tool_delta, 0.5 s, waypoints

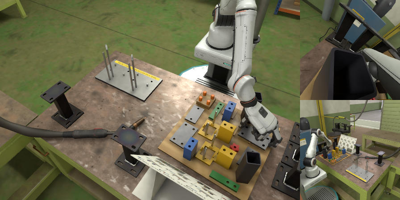R 443 948 596, -1 100 0, 75 0 -66, 123, tips 21 -6 177, 34 138 178, 9 139 178, -14 57 89, -30 56 80. Base. Camera 981, -4 76 65, 100 5 0

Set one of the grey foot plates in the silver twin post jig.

R499500490500501500485t502544500i499478502m500479499r500501493l500502494 B501499500
